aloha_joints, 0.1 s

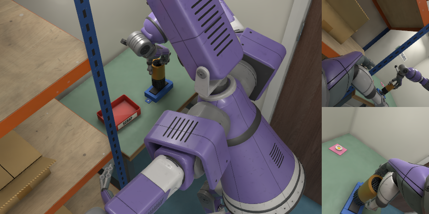R joints 126 46 -116 113 82 -107 166, 432 -267 154, 0 0 -100, -19 -98 0, 66, tips 15 6 125, 24 87 125, 6 87 126, -10 41 66. L joints 9 113 -67 128 50 76 77, 230 243 230, 4 -100 -3, -100 -4 -8, 96, tips 15 12 123, 21 -106 124, 4 -106 125, -13 -107 122. Torso joints 443. Base. Camera -139 626 1170, 34 -54 -77, -86 -50 -3
[0.159, 1.968, -1.164, 2.240, 0.868, 1.326, 1.344, 1.00, 0.015, 0.012, 0.123, 0.021, -0.106, 0.124, 0.004, -0.106, 0.125, -0.013, -0.107, 0.122, 2.203, 0.798, -2.016, 1.970, 1.434, -1.868, 2.903, 0.69, 0.015, 0.006, 0.125, 0.024, 0.087, 0.125, 0.006, 0.087, 0.126, -0.010, 0.041, 0.066, 0.443, 0.000, 0.000, 0.000]

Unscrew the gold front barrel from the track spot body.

[0.157, 1.963, -1.162, 2.235, 0.867, 1.323, 1.346, 1.00, 0.015, 0.012, 0.123, 0.021, -0.106, 0.124, 0.004, -0.106, 0.125, -0.013, -0.107, 0.122, 2.203, 0.786, -2.022, 1.947, 1.461, -1.867, 2.932, 0.69, 0.015, 0.006, 0.125, 0.024, 0.087, 0.125, 0.006, 0.087, 0.126, -0.010, 0.041, 0.066, 0.444, 0.000, 0.000, 0.000]
